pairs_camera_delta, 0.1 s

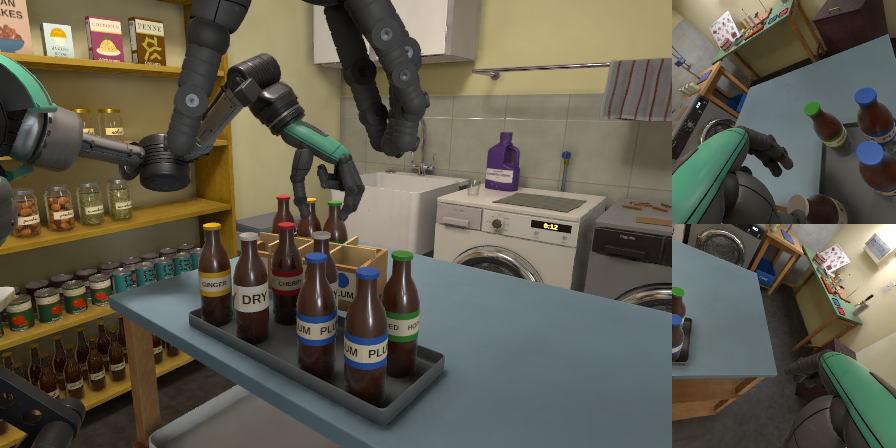R -27 -52 256, -1 97 25, 97 -5 25, 96, tips 15 -12 123, 21 106 124, 4 106 125, -13 107 122, -28 104 102. L -17 -21 679, 0 97 25, -99 -3 10, 43, tips 14 -18 125, 24 -76 125, 6 -76 125, -10 -40 66, -21 -39 59. Base. Camera 368, 1 -97 -25

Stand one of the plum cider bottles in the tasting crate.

R: position x=+0 y=+0 z=+0 | L: position x=-4 y=+13 z=-50 rotation rx=+0.0 ry=+2.9 rz=+0.8 grip=-1 thumb thumb_x=+0 thumb_y=+0 thumb_z=+0 index index_x=+0 index_y=+0 index_z=+0 ring ring_x=+0 ring_y=+0 ring_z=+0 little little_x=+0 little_y=+0 little_z=+0 | base forward=+0 left=+0 turn_left=+0.0
